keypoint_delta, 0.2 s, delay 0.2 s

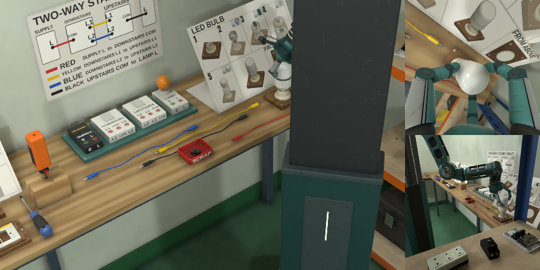R 201 1113 1796, -11 88 46, 74 -23 63, 54, tips 0 -36 152, 30 17 151, -31 18 152. Base. Camera 1240, -4 61 79, 100 6 0

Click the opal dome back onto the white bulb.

R500503499511497510490504492t500528489i470483486m533478482 B500500500
